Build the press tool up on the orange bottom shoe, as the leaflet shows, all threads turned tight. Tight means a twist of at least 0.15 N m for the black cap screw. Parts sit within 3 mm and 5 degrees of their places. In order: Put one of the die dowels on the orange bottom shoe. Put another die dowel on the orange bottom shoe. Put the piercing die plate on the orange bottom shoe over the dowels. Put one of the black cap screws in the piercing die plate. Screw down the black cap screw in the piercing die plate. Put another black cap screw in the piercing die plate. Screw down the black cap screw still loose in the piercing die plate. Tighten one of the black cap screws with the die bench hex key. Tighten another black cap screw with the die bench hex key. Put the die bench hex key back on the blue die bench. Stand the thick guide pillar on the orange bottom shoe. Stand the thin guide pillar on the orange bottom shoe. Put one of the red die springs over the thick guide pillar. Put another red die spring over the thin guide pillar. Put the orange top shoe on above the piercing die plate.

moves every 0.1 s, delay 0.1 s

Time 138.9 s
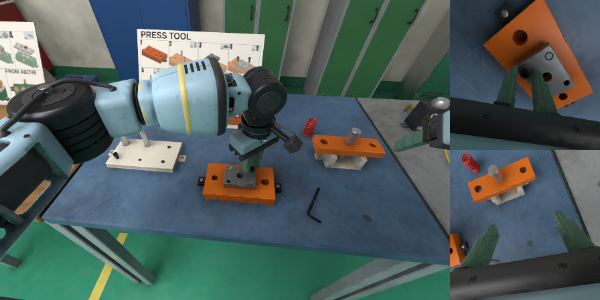C546 R596564313514584553596501473080e641550238 L519600329500600501424501435021e445544306 E507546

L500500500499450500479
L500500500500468500500
hold
L500500500500498500500
L500500500500503500500
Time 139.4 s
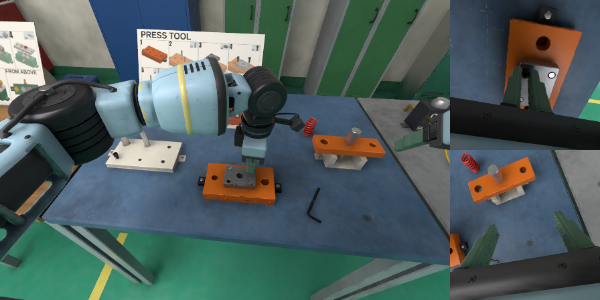C546 R596565313514584553596501473080e641550238 L519600329500600501482500402011e445544306 E507546

L500500500500523500500e499497500
L500500500500543500500
L500500500500552500500
L500500500500554501500e501499500
L500500500500554501500
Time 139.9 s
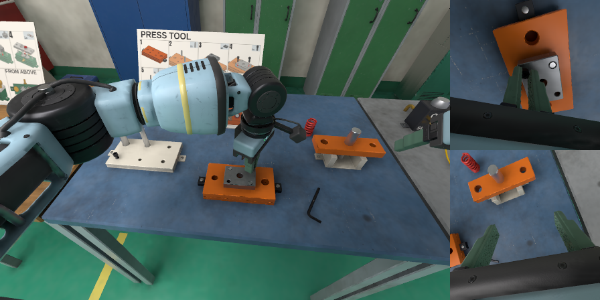C546 R596564313514584553596501473080e641550237 L519600329500600500436500423011e445544306 E507546

L500500500500554500500
L500500500500554500500e499498500
L500500500500554501500
L500500500501554501500
L500501500500554500500e500499500
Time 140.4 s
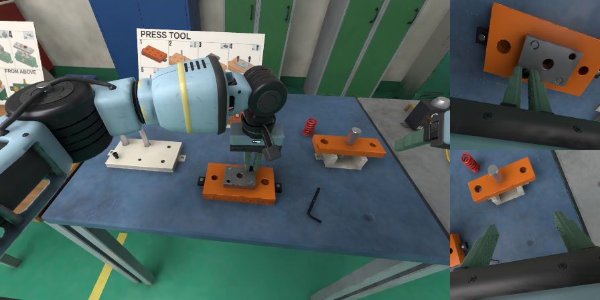C546 R596564313514584553596501473080e641550237 L519600329500600500400500503011e445543306 E507546

L500501500500554500500
L499501500500554501500
L499501500500554501500
L499501500500554501500e500498500
L499501500501554501500
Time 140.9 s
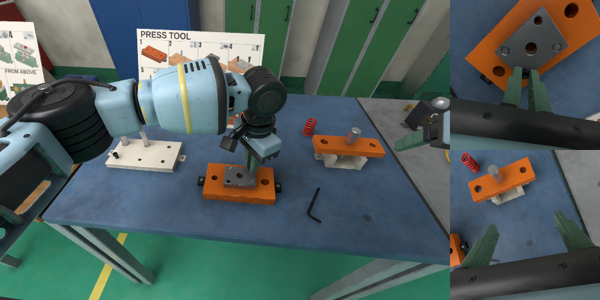C546 R596564313514584553596501473080e641550238 L519600329500600500459500591011e445544306 E507546

L499501500501554501500
L499501500500554501500
L499501500500554501500e501498500
L499501500500554501500
L499501501500554501500
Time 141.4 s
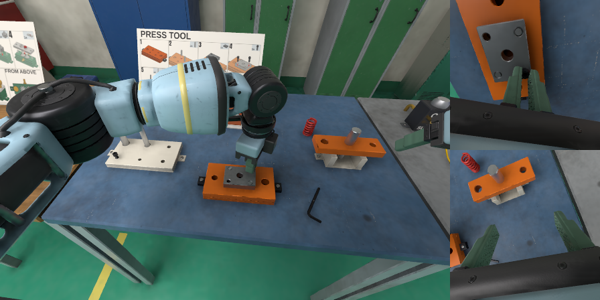C546 R596564313514584553596501473080e641550238 L519600329500600500555500584011e445543306 E507546

L499501501500554500500e499499500
L499501501500554500500
L499501501501554501500
L500501501501554501500
L500501501500554500500e500498500
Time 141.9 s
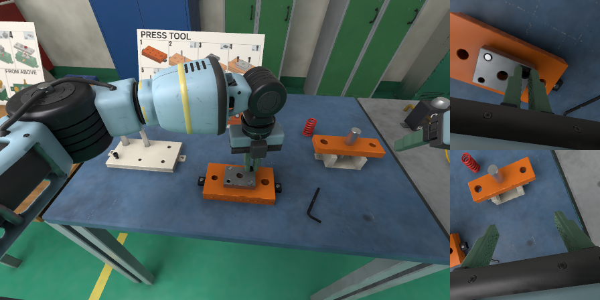C546 R596564313514584553596501473080e641550238 L519601329500600500600500499011e445543306 E507546

L500501501500550500500
L500501501501532500500
hold
L500500501500502500500
hold
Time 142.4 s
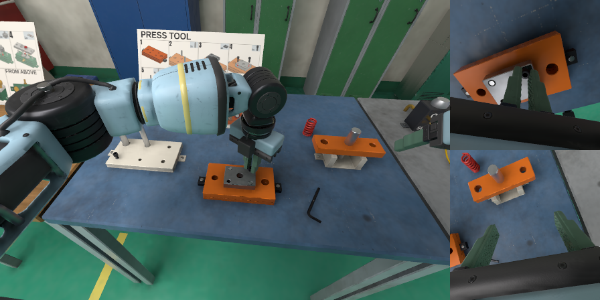C546 R596564313514584553596501473080e641550238 L519601329500600501577500436011e445543306 E507546

hold
L500500501500499500510
hold
hold
hold
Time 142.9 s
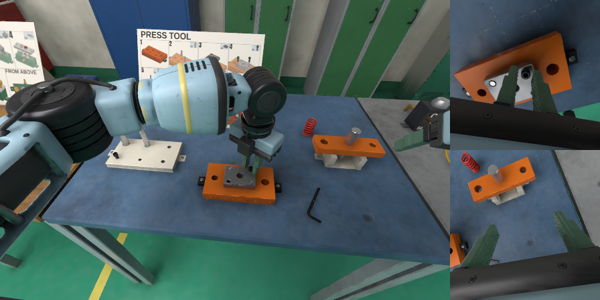C546 R596564313514584553596501473080e641550237 L519601329500600500576500436021e445543306 E507546

L500500499500496500500
L500500499500478500500
L500500500500458500500
L500500500500448500500e500498500
L500500500500446499500
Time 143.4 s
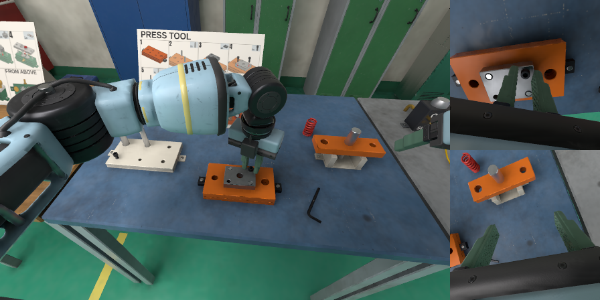C546 R596564313514584553596501473080e641550238 L519601329500600500593500463021e445544306 E507546

L500500500500446499500
L500500500500446500500e501499500
L500500500500446500500
L501500500500446500500
L500501500500446500500e501500500
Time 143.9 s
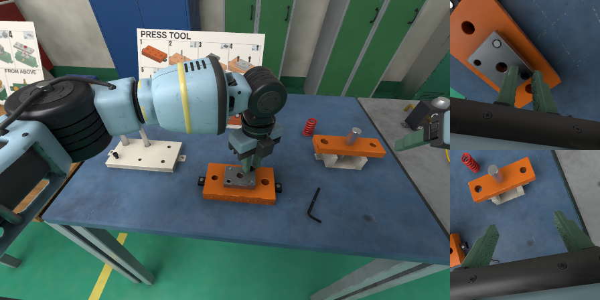C546 R596564313514584553596501473080e641550237 L519600329500600501586500550021e445543306 E507546

L500500500500446500500
L500499500500446499500
L500500500500446499500e499499500
L500500500500446500500
L500500500500446500500
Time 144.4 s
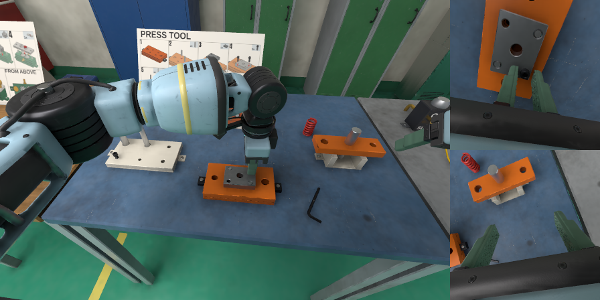C546 R596564313514584553596501473080e641550238 L519600329500600501504499600021e445543306 E507546

L500501500500446499500e500500500
L500500500500446499500
L500499500500446499500
L500500500499446499500e499500500
L500500500499446499500
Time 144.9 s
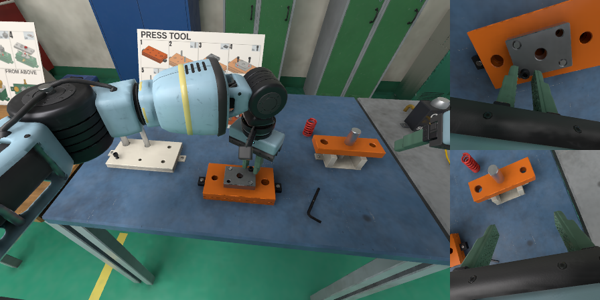C546 R596565313514584553596501473080e641550238 L519601329500600501412500548021e445544306 E507546

L500500500500446500500
L500500500500446500500e500500500
L500500500500446500500
L500500500500446499500
L500500500500446499500e499499500
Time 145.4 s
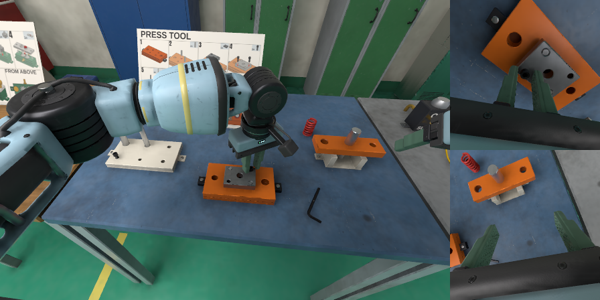C546 R596564313514584553596501473080e641550238 L519600329500600500413500451021e445544306 E507546

L499501500500446500500
L500500500500450500479
L501500500500468499500
L500500500
hold
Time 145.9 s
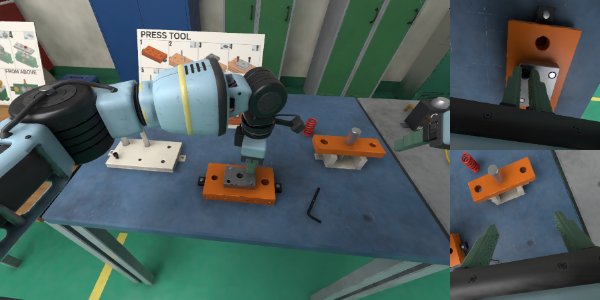C546 R596564313514584553596501473080e641550238 L519601329500600501481501402011e445544306 E507546

L500500500500504500500
L500500500500522501500e501497500
L500500500500543501500
L500500500500553501500
L500500500500554500500e500498500
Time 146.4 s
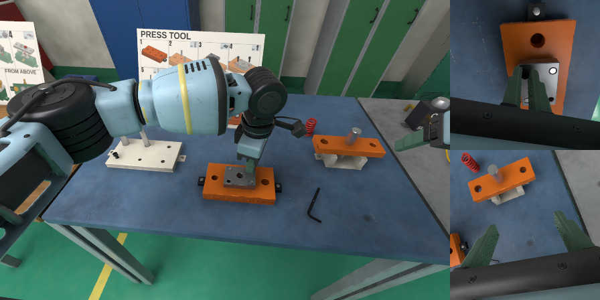C546 R596564313514584553596500473080e641550237 L519600329500600500452500412011e445544306 E507546

L500500500500554500500
L500500500500554500500
L500500500500553501500
L500500500501554501500e500498500
L500500500500554500500
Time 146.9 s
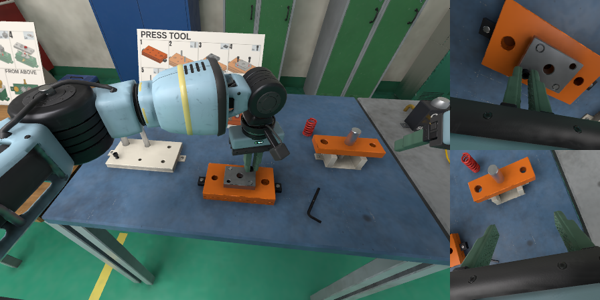C546 R596564313514584553596501473080e641550238 L519601329500600500400500493011e445544306 E507546

L500500500500554500500
L500500500500554501500e501498500
L500500500500554501500
L500500500500554501500
L500500500501554500500e500499500
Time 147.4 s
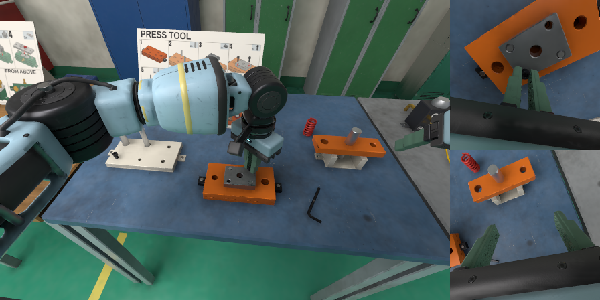C546 R596564313514584553596500473080e641550237 L519600329500600500433500575011e445543306 E507546

L500500500501554500500
L500500500500554501500
L500500500500554501500e501499500
L500501500500554500500
L500501500500554500500
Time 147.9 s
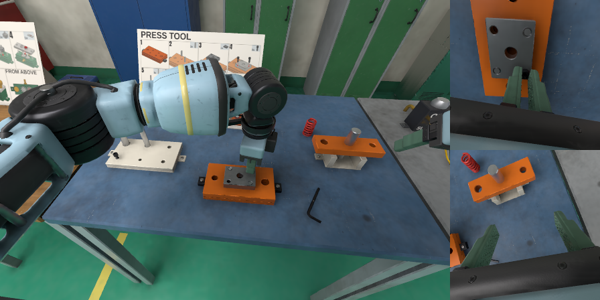C546 R596565313514584553596501473080e641550238 L519601329500600500527500596011e445544306 E507546

L500501500500554500500e499498500
L500501500501554501500
L500501500501554501500
L500501500500554500500
L500501500500554500500e499499500
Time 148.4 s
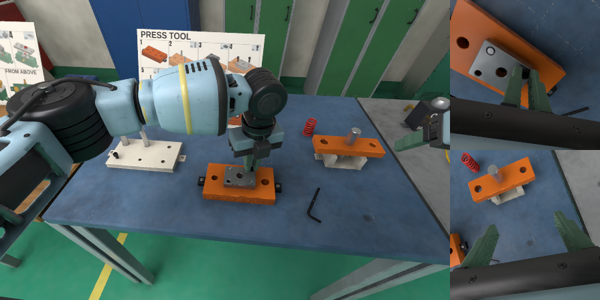C546 R596564313514584553596501473080e641550238 L519601329500600501598500518011e445543306 E507546

L500501500500554500500
L500501500500550501500
L500501500500532501500
hold
hold
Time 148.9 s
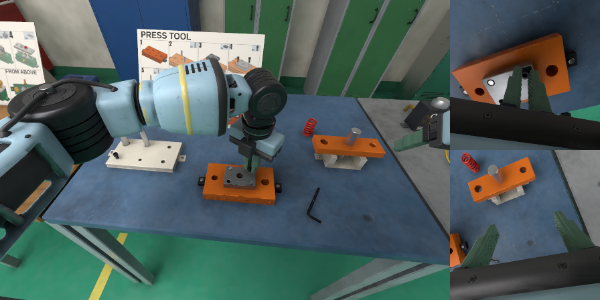C546 R596565313514584553596501473080e641550238 L519601329500600501577501437011e445544306 E507546

L500500500500500500500
hold
L500500500500500500510
hold
hold
hold
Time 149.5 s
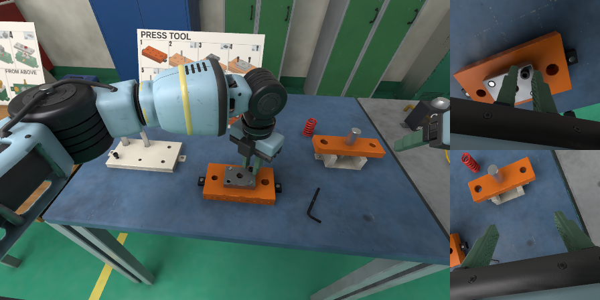C546 R596565313514584553596501473080e641550238 L519601329500600501576501435021e445544306 E507546

L500500500500496500500
L500500500500477500500e499498500
L500500500500457499500
L500500500500448499500
L500500500500447500500e499498499
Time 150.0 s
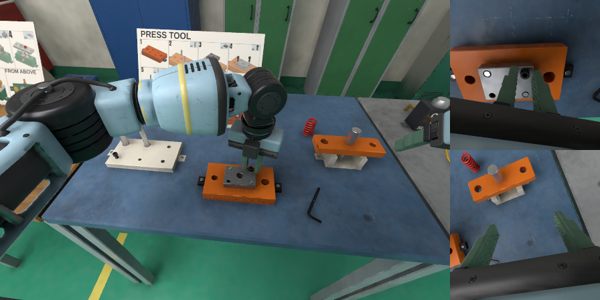C546 R596564313514584553596501473080e641550237 L519601329500600501593500464021e445543306 E507546

L500500500500447500500
L500499501500446499500
L500501500499446499500e499500500
L500500500499446500500
L500500500500446500500
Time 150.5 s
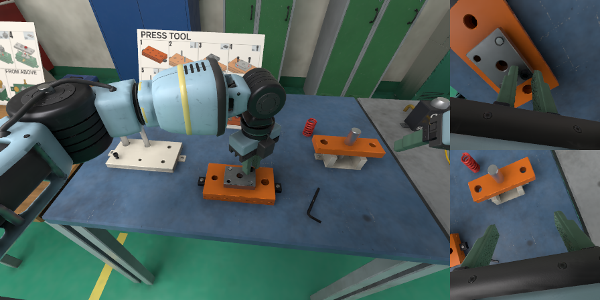C546 R596565313514584553596500473080e641550237 L519601329500600500575500566021e445544306 E507546

L500500500500446500500
L500500500500446500500e500498500
L500500500500446499500
L500500500500446499500
L500500500500446500500e501500500
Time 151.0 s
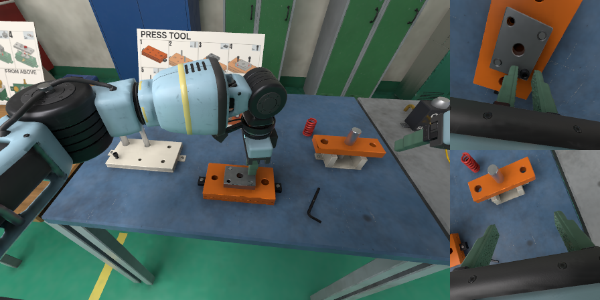C546 R596564313514584553596501473080e641550238 L519601329500600501483499599021e445543306 E507546

L500500500500446500500
L500500500500446499500
L500500500500446499500e499499500
L500500500499446499500
L500499500499447499500
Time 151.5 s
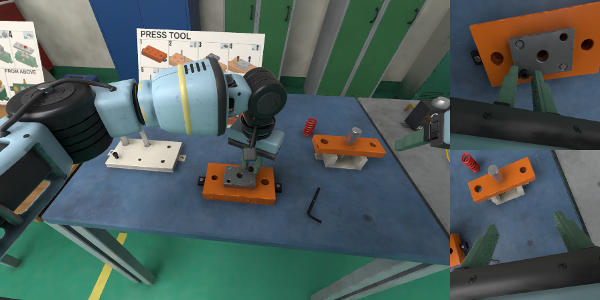C546 R596564313514584553596501473080e641550238 L519601329500600501412500547021e445544306 E507546

L500500500500447500500e501499500
L500500500500446500500
L500500500500446500500
L500500500500446499500e499500500
L500500500500446499500
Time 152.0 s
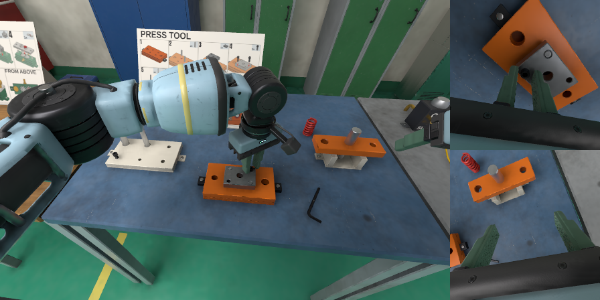C546 R596564313514584553596501473080e641550238 L519601329500600500418500443021e445544306 E507546

L499500500500446500500
L500501500500450500479e501500500
L501500500500469500500
L500500500500489500500
hold
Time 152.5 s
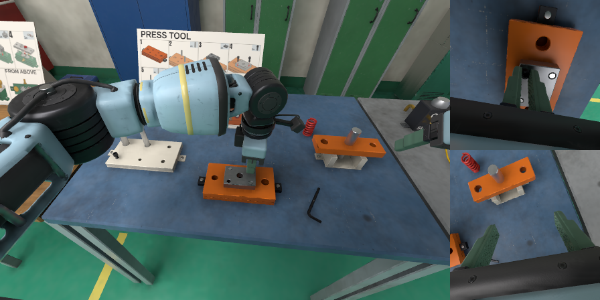C546 R596564313514584553596501473080e641550238 L519601329499600500482500402011e445544306 E507546

L500500500500504499500
L500500500500523500500
L500500500500544500500
L500500500500554500500e500498500
L500500500500556500500
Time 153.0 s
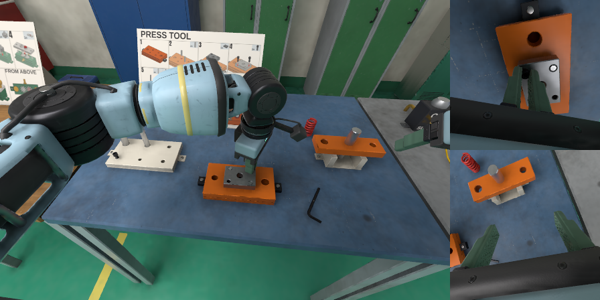C546 R596564313514584553596501473080e641550237 L519601329500600500451500413011e445544306 E507546

L500500500500556501500
L500500500500556501500e501498500
L500500500500556501500
L500500500500556500500
L500500500500556500500e500499500
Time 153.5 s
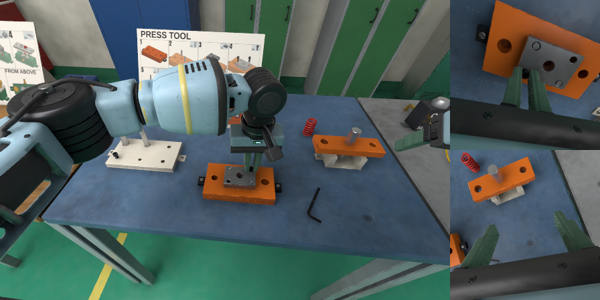C546 R596564313514584553596501473080e641550237 L519601329500600500400500508011e445544306 E507546

L500500500501556501500
L500500500501556501500
L499500500500556501500e500499500
L499500500500556501500
L499500500500556501500
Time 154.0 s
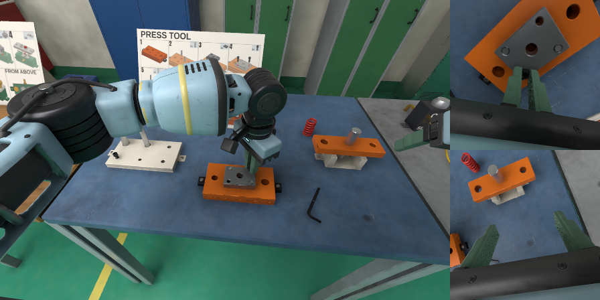C546 R596564313514584553596501473080e641550238 L519601329500600501448500585011e445544306 E507546

L499500500500556501500e500499500
L499500500500556501500
L499500500500556501500
L499500500500556501500e501498500
L499500501500555500500
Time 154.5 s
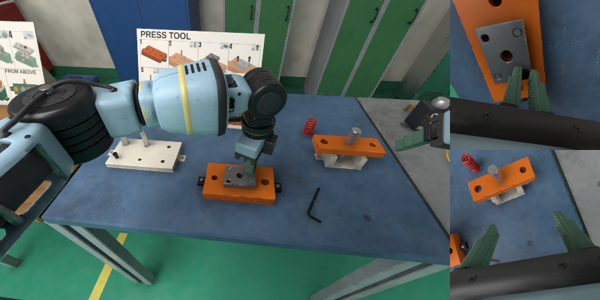C546 R596564313514584553596501473080e641550238 L519601329500600500548500588011e445544306 E507546

L499500501500554500500
L499500501501542500500
L500500501501529501500e501497500
L500500501501523501500
L500500501500522500500
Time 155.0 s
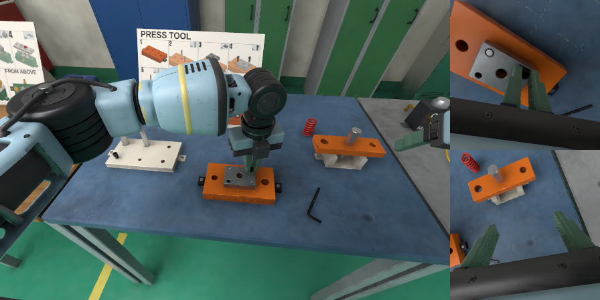C546 R596564313514584553596501473080e641550238 L519601329500600500597500523011e445544306 E507546

L500500501500522500500
L500500500500521500500
L500500500500513500500
hold
hold
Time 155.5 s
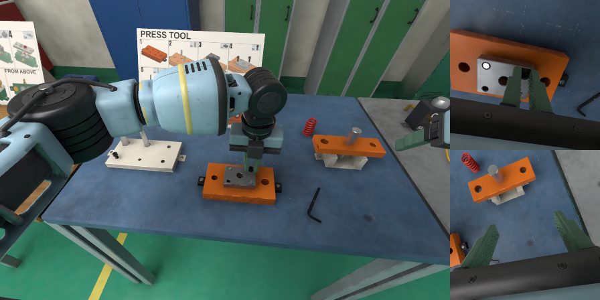C546 R596564313514584553596501473080e641550238 L519601329500600500599500488012e445544306 E507546

L500500500500500500516
hold
hold
hold
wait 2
L484489503e482491500
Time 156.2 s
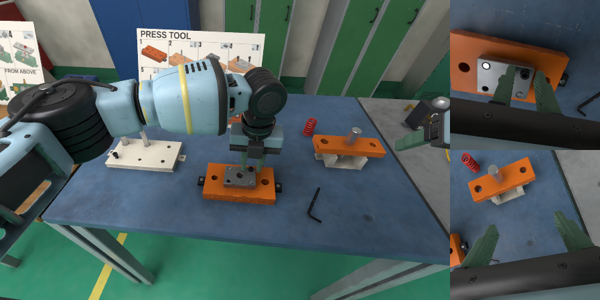C546 R596564313514584553596501473080e641550238 L519601329500600500599500488028e445544306 E507546

L466479506e467486501
L454480508e456488499
L449489508e454495497
L447494510e452498494
L446498510e455499492
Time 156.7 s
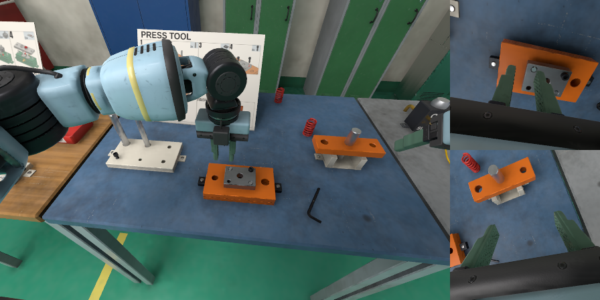C546 R596564313514584553596501473080e641550237 L498594333500600501599500488028e429539306 E507546

L445499510
L446500510500499500500
L445503510
L446503509
L446504509e466500483
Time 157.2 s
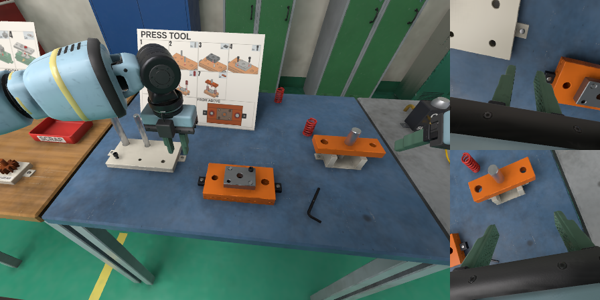C546 R596564313514584553596501474080e641550237 L469594338500600500599500489028e405540299 E507546

L446504510e467499481
L446505510e470501481
L446507510499499501500e473503481
L446508510e477503482
L449509509e480504484
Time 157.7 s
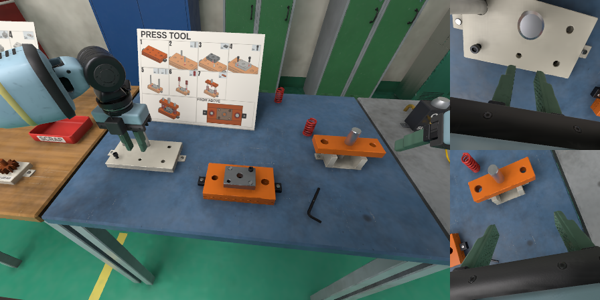C546 R596564313514584553596501474080e641550238 L440597343500600499599500490028e387541289 E507546

L457510508e483504485
L467511506e489505490
L482506504e495501495
hold
hold
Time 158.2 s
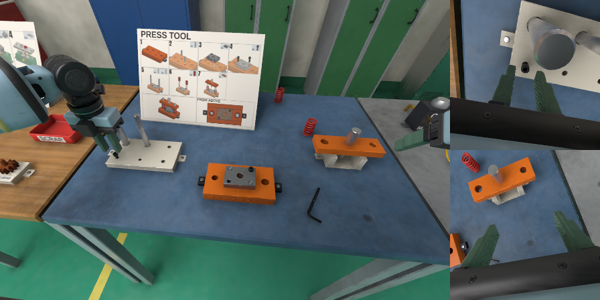C546 R596564313514584553596501474080e641550238 L422601347500600499599500490028e380543283 E507546

hold
L500508500
L500516500501500500472
L500513500
hold
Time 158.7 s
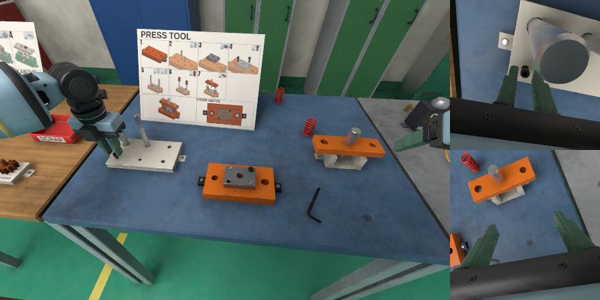C546 R596564313514584553596501473080e641550238 L422605347500600500599500490021e380544283 E507546

hold
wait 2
L500491500
L502483499500497500500
L512481497500480499500
L521484493499462499500
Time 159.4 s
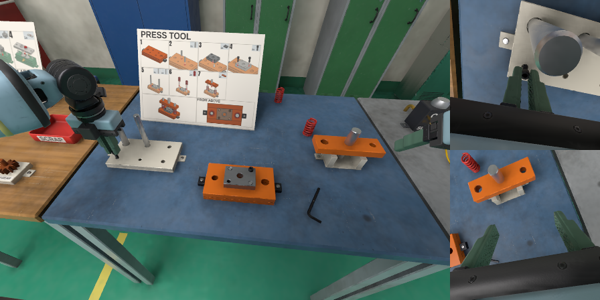C546 R596564313514584553596500473080e641550237 L423602347500600500600500491011e380544282 E507546

L527487492499453500500e507493506
L530490491500451500500e509493508
L531493490500452500500e510496509
L531495490499452500500e512498510
L530494491499451500500e511497509
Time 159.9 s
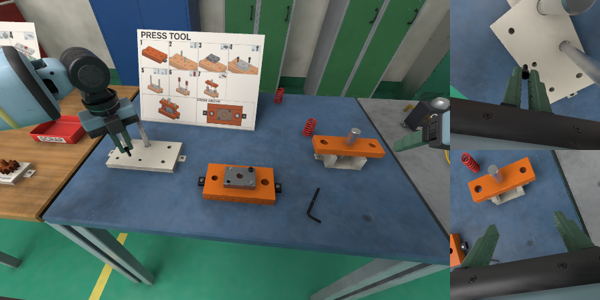C546 R596565313514584553596500473080e641550238 L435596343500600500580500560011e383541286 E507546

L531494490500451499500e514497511
L531497489500451500500e512498509
L531495491500451500500e516495511
L531497490499451499500
L532496490500451499500
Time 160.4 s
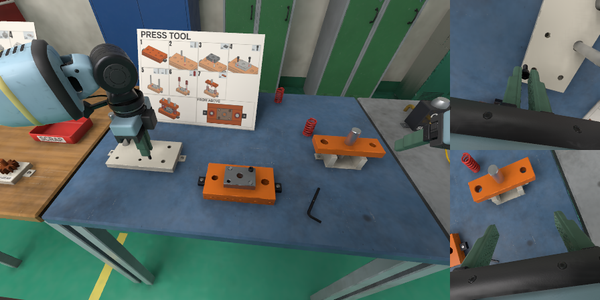C546 R596564313514584553596500473080e641550238 L452593337500600500503500600011e391539292 E507546

L531497490500452500500
L531497490499452500500e518496510
L531498490499451499500e519496510
L531498491500451499500e521496510
L531498490500451500500e523496510
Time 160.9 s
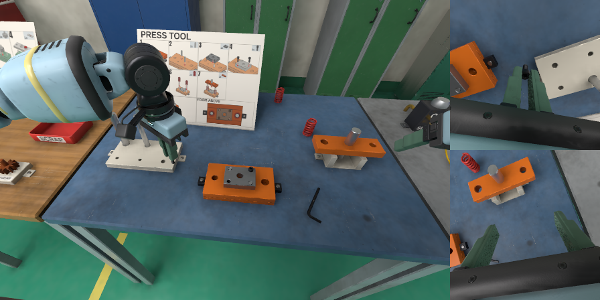C546 R596564313514584553596500473080e641550238 L468592332500600500423500564011e401538297 E507546

L532497490500450500500e523495509
L532499490500450499500
L533498490500449499500
L533499490499448499500
L533500490500449500500e528496507
